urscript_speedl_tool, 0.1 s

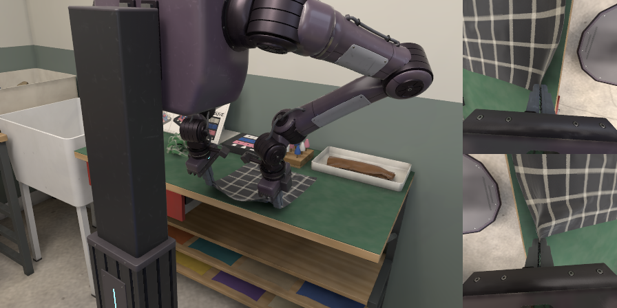R 148 541 952, 20 93 32, 51 -37 77, 2. L -57 542 1086, 20 93 31, -51 37 -77, 2. Base. Camera 1404, 1 38 92, 100 -2 0

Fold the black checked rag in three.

speedl(in_tool([0.009, -0.002, -0.001, 0.00, 0.00, 0.00]), a=5) # right
rq_move(255) # right
speedl(in_tool([0.000, 0.000, 0.000, 0.00, 0.00, 0.00]), a=5) # left
rq_move(255) # left
set_base([0.000, 0.000, 0.00])
